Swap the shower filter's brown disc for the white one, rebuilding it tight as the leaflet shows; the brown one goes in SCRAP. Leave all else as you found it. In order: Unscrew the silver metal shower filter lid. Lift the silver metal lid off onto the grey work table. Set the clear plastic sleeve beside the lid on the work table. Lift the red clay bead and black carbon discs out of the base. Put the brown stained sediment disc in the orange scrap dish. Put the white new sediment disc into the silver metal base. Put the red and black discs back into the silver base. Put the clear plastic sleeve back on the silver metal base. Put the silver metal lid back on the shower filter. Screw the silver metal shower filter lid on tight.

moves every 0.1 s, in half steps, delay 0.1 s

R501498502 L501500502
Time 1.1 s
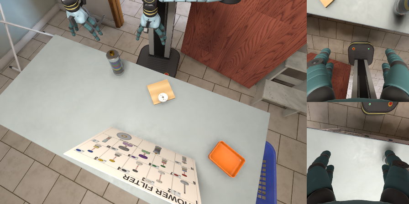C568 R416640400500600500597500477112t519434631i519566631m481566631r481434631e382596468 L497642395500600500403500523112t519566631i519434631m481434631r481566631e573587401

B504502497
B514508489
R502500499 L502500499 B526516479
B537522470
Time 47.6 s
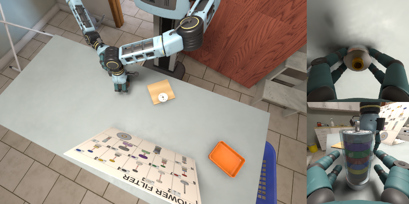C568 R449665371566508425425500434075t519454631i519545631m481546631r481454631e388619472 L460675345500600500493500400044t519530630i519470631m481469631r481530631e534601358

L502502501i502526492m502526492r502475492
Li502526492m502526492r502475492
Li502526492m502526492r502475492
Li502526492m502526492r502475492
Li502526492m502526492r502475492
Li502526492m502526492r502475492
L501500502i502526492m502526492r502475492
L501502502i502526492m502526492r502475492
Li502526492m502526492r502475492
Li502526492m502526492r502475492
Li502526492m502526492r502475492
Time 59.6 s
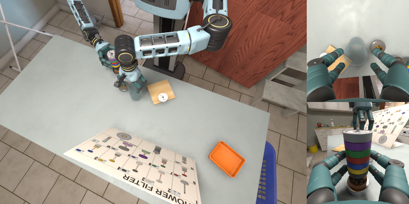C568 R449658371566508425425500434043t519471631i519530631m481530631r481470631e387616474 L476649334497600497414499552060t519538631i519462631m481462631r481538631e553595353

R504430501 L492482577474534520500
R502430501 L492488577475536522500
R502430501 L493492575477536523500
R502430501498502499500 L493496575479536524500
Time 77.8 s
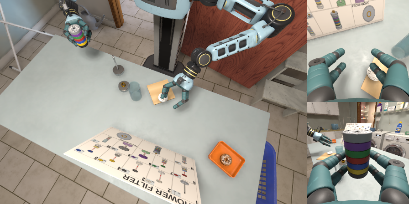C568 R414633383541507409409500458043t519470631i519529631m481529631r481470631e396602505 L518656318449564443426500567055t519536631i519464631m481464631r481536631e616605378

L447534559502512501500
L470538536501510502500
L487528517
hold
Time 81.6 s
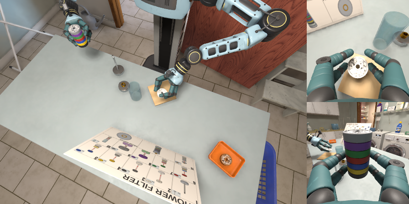C568 R414633383541507409409500458043t519471631i519530631m481530631r481470631e396602505 L508661330440565453438500579021t519521629i519484628m481471631r481530631e613607374

L415442585500530500500e459484460
L412446591500530500500e448480453
L410446592500530500500e440482451
L410446592500530500500e433482447
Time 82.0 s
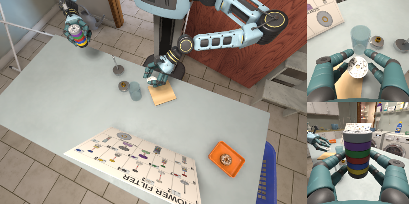C568 R414633383541507409409500458043t519471631i519530631m481530631r481470631e396602505 L494652342433565463451500587021t519521629i519484628m481471631r481530631e607604369

L410446592500532500500e424476451
L410444592499532502500
L410446590499532502500
L410446590499530502500
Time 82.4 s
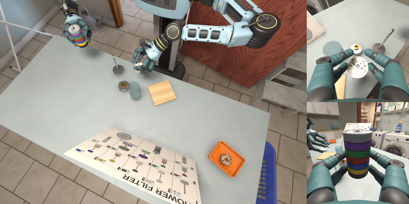C568 R414633383541507409409500458043t519471631i519530631m481530631r481470631e396602505 L479644357428565474467501594021t519521629i519484628m481471631r481530631e596601361

L410456582500530500500
L413468570500528500500
L428486547502524501500e422484482
Re501496498 L447498527501516502500
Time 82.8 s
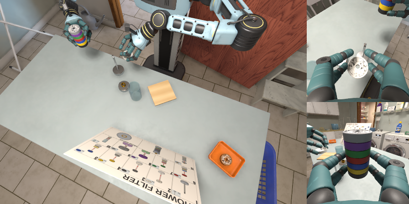C568 R414633383541507409409500458043t519471631i519530631m481530631r481470631e396602505 L465638369425565486482501598021t519521629i519484628m481471631r481530631e581597355

L470504511501510502500
hold
hold
hold
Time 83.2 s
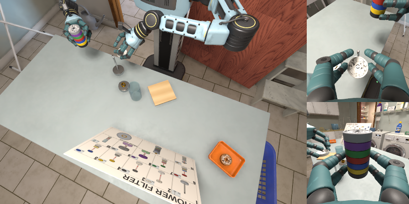C568 R414633383541507409409500458043t519471631i519530631m481530631r481470631e396601505 L459638371424565491488500599021t519521629i519484628m481471631r481530631e574596353

hold
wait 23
L499498502
L494498500
L489498501
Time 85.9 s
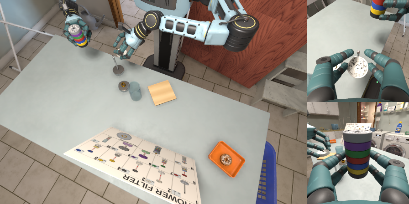C568 R414633383541507409409500458043t519471631i519530631m481530631r481470631e396601505 L459638371424565491488500599021t519521629i519484628m481471631r481530631e574596353

L487498501
L487498501
L488498499
L488498499
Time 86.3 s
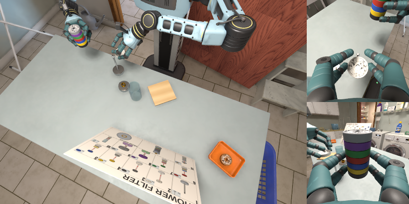C568 R414633383541507409409500458043t519471631i519530631m481530631r481470631e396601505 L457638371424565491488500599021t519521629i519484628m481471631r481530631e571596353

L487500501
L487500501
L487500501
L488498499
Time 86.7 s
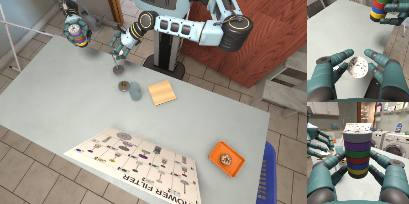C568 R414633383541507409409500458043t519471631i519530631m481530631r481470631e396601505 L454638371424565491488500599021t519521629i519484628m481471631r481530631e569596353

L487498501
L488498499
L486498498
L485498500
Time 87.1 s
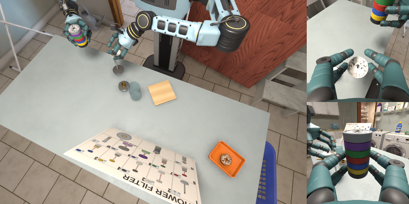C568 R414633383541507409409500458043t519471631i519530631m481530631r481470631e396601505 L452638371424565491488500599021t519521629i519484628m481471631r481530631e567596352

Rm500487497r500514496 L487498501
L487500501
L487500501498500501500
L487502501
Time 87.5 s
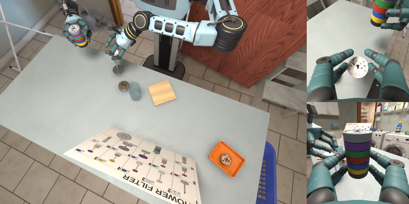C568 R414633383541507409409500458043t519471631i519530631m481530631r481471631e396601505 L449638370424565491488500599021t519521629i519484628m481471631r481530631e564596352

L492506500
L498510499
L502512501
L504512501
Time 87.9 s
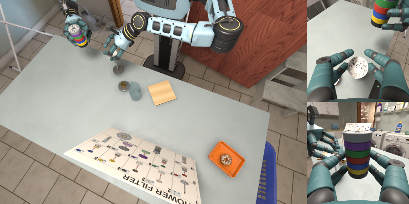C568 R414633383541507409409500458043t519471631i519530631m481530631r481471630e396601505 L448639370424564490488501599021t519521629i519484628m481471631r481530631e562597352

L504512501
hold
hold
hold
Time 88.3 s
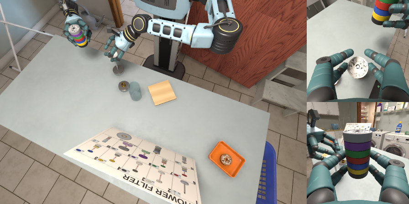C568 R414633383541507409409500458043t519471631i519530631m481530631r481471630e396601505 L448641370424564490488501599021t519521629i519484628m481471631r481530631e562598352

hold
L501510502
L501526502
L501544502
L504556501
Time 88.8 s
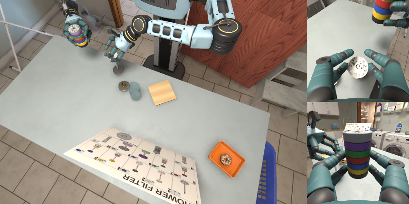C568 R414633383541507409409500458043t519471631i519530631m481530631r481471630e396601505 L448643370424564490488501599021t519521629i519484628m481471631r481530631e562599352

L504564501
L504568501
L504570501e493536502
L504572501e495538503
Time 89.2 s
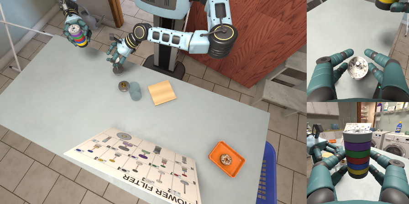C568 R414633383541507409409500458043t519471631i519530631m481530631r481471630e396601505 L447652370424564490488501599021t519521629i519484628m481471631r481530631e562606352

L504570501
L504566501
L504552501
L503538503
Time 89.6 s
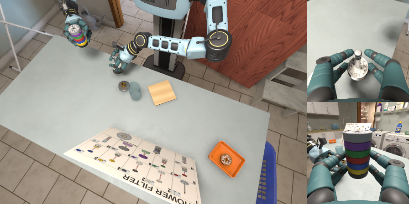C568 R414633383541507409409500458043t519471631i519530631m481530631r481471630e396601505 L447663370424564490488501599021t519521629i519484628m481471631r481530631e561612353

L503522503
hold
hold
L502500501
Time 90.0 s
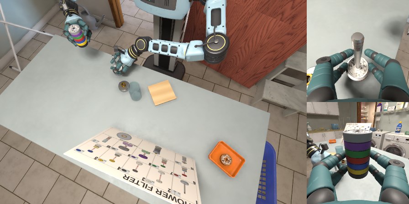C568 R414633383541507409409500458043t519471631i519530631m481530631r481471630e396601505 L448669370424564490488501599021t519521629i519484628m481471631r481530631e561615353

hold
hold
L502498501500498500500
L502498501500496500500t500503501i500496501m500510498r500490498
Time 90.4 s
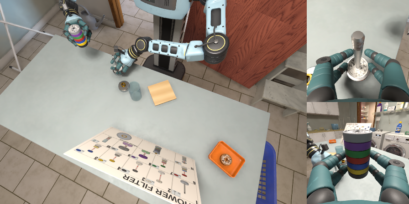C568 R414633383541507409409500458043t519471631i519530631m481530631r481471630e396601505 L448669370424564490488501599021t519521629i519484628m481471631r481530631e561615353

L502498501500494500500t500511502i500486503m500500499r500500499
L504498501500492500500t500517502i500479503m500492500r500508500
L514490504t500516501i500480502m500490500r500509500
L525480507m500489500r500509500
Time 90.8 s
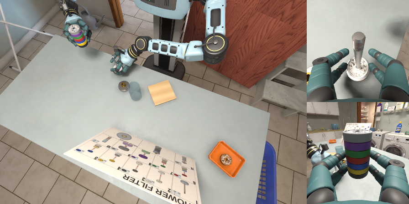C568 R414633383541507409409500458043t519471631i519530631m481530631r481471630e396601505 L448669370424564488484500599046t519533631i519470631m481467631r481533631e560616353

L549460509t500504500m500494500r500505500
L567442512m500498500
L573432507501496496500
L566430499502492492500
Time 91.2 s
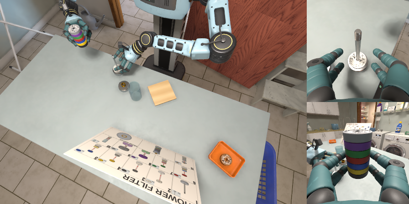C568 R414633383542507409409500458043t519471631i519530631m481530631r481471630e396601505 L455662371424564487483500599062t519540631i519461631m481460631r481540631e566614353

L551432487505482483500e521434497
R504498501 L535436476507474475500
R513500497500498500500 L526438465508468469500
R531500494500494500500 L521440460511464466500
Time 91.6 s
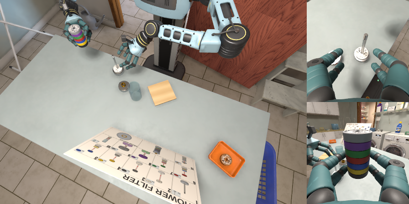C568 R414633383542507409409500458043t519471631i519530631m481530631r481471630e396601505 L463652369432571481474500596063t519540631i519461631m481460631r481540631e572605353

R561502487500486500500 L519442458513462466500
R590504480500480500500 L520448456515462465500
R616506475500474500500 L521456450517462467500
R630508470500472500500 L521464444519462468500
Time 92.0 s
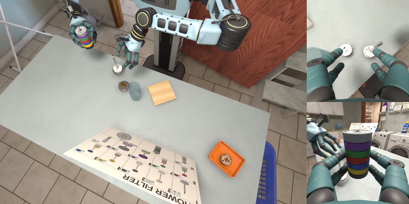C568 R423634381548507413412500452043t519471631i519530631m481530631r481471630e394602502 L466644361451583475455500589063t519540631i519461631m481460631r481540631e567595353

R632512462500470500500 L523476438518462470500
R621514457500470500500 L526486434520462470500
R593516460500476500500 L527498430522464473500
R564514467500482500500 L527506429524464473500
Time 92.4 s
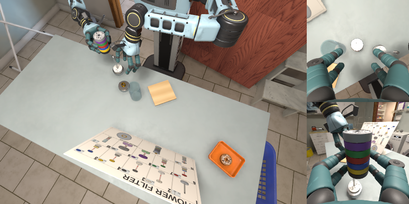C568 R443636375561507421421500439043t519471631i519530631m481530631r481471630e389605489 L470641351471593477437500578063t519540631i519461631m481460631r481540631e562591353

R537508479 L527512430523464475500
R519504491 L525516438525464476500
L522520440525464478500
L521524444526464480500
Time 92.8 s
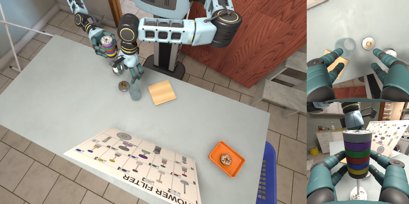C568 R449637372566507425425500434043t519471631i519530631m481530631r481471630e387608481 L474643341488598486423500564063t519540631i519461631m481460631r481540631e558591353

L520524449523468483500
L518522457520472487500
L513514473513482491500
hold
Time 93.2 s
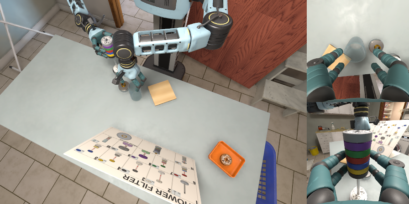C568 R449638372566507425425500434043t519471631i519530631m481530631r481471630e387608481 L476647333499600498413500550063t519540631i519461631m481460631r481540631e552594353

hold
hold
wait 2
R504500499
R504504499
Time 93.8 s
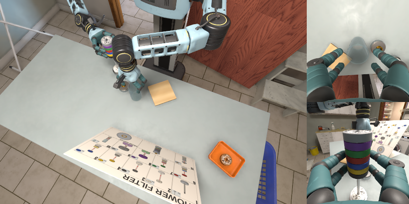C568 R449638372566507425425500434043t519471631i519530631m481530631r481471630e387608481 L477648332500600500412500548063t519540631i519461631m481460631r481540631e551594354

R505508497
R504512499
R504514499
R502514501
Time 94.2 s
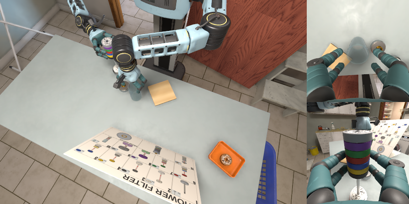C568 R449639371566507425425500434043t519471631i519530631m481530631r481471630e387609480 L477647332500600500412500548063t519540631i519461631m481460631r481540631e551594354

R502514501
R501510502499500502500
hold
hold
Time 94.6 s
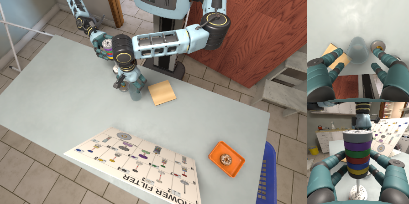C568 R449641371566507425425500434043t519471631i519530631m481530631r481471630e387610479 L477647332500600500412500548063t519540631i519461631m481460631r481540631e551594354

R504500501
hold
R504498501
hold
R502500501 L502504501
R502508501 L504512501
R502516501 L504524501
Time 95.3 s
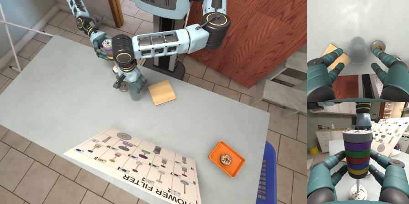C568 R449642371566507425425500434043t519471631i519530631m481530631r481471630e387610479 L477648332500600500412500548063t519540631i519461631m481460631r481540631e551594354

R502524501 L504536499
R502528501 L504540499
R502534501 L502538501
R502526499m500485497r500514497 L502526501
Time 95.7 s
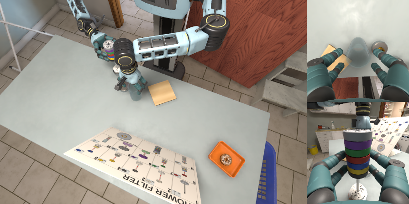C568 R449645371566507425425499434043t519471630i519530631m481530631r481471630e387611478 L477652332500600500412500548063t519540631i519461631m481460631r481540631e551596353

R502522501 L501514502
R503518503
R503518503
R502518501
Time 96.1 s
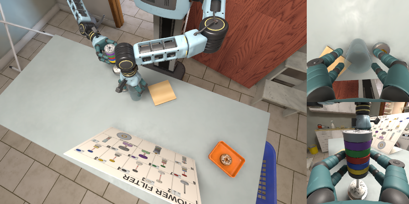C568 R449649371566507425425500434043t519471630i519530631m481530631r481471630e387613477 L477656331500600500412500548063t519540631i519461631m481460631r481540631e551598353

R502518501
R502518501
R504516501 L504498501
R502516501
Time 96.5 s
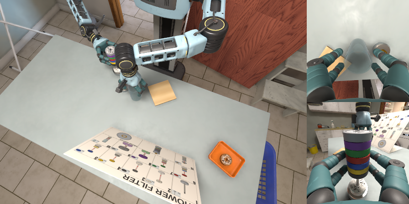C568 R449652371566507425425500434043t519471630i519530631m481530631r481471630e387614476 L477656331500600500412500548063t519540631i519461631m481460631r481540631e551598353

R502518501
R502518501
R504518501
R504518501
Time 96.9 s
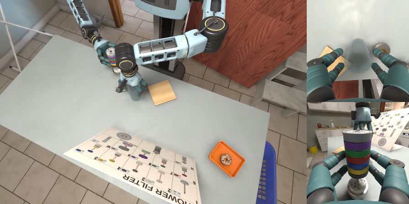C568 R449655371566507425425500434043t519471630i519530631m481530631r481471630e387615475 L477656331500600500412500548063t519540631i519461631m481460631r481540631e551598353

R502518501
R502518501
R502518501
R504520501
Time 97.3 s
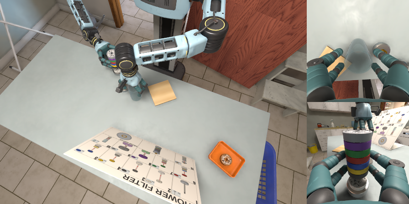C568 R449658371566507425425500434043t519471630i519530631m481530631r481471630e387616474 L477656331500600500412500548063t519540631i519461631m481460631r481540631e551598353

R503528503
R503532503
R502530501e501508482
R502524501e501506482
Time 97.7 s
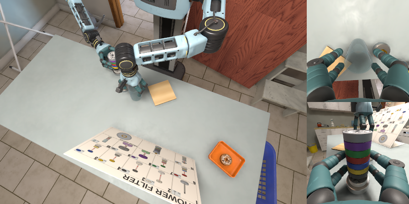C568 R449662371566507425425500434043t519471630i519530631m481530631r481471630e388618473 L477656331500600500412500548063t519540631i519461631m481460631r481540631e551598353

Re501506488
hold
hold
hold
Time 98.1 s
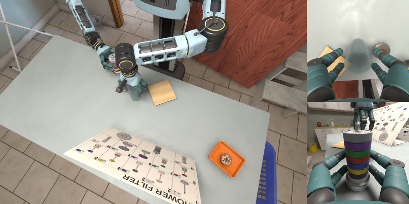C568 R449665371566507425425500434043t519471630i519530631m481530631r481471630e388619471 L477656331500600500412500548063t519540631i519461631m481460631r481540631e551598353

hold
Rt500505499i500491498m500492498r500508498 Lt500489500i500511500m500511500r500489500
Rt500501500i500499500m500499500r500501500 Lt500488500i500512500m500512500r500488500
Rt500498500i500502500m500502500r500498500 Lt500488500i500512500m500512500r500488500
Rt500496500i500504500m500504500r500496500 Lt500490500i500511500m500511500r500489500
